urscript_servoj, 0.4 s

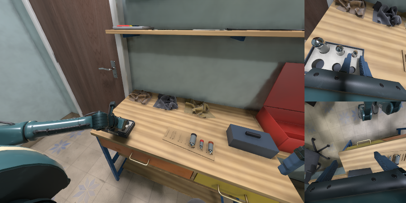R joints 98 75 -86 122 98 -99 48, 362 -316 997, 0 0 -100, 0 100 0, 110. L joints 34 75 -58 120 27 -49 -117, 486 341 848, 71 1 -70, 1 -100 0, 24. Torso joints 365. Base. Head 20 34. Camera 112 30 1311, 77 28 -57, 34 -94 0
servoj([1.7094, 1.3046, -1.4933, 2.1308, 1.7151, -1.7300, 0.8383]) # right
rq_move(0) # right
servoj([0.5984, 1.3149, -1.0037, 2.0887, 0.4779, -0.8514, -2.0420]) # left
rq_move(200) # left
set_torso([0.365])
set_base([0.000, 0.000, 0.0000])
set_head([0.3514, 0.6004])

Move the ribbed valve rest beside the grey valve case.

servoj([0.6109, 1.3282, -0.9545, 2.1971, 0.5157, -0.9561, -1.8711]) # left
rq_move(178) # left
set_base([0.000, 0.000, -0.0001])
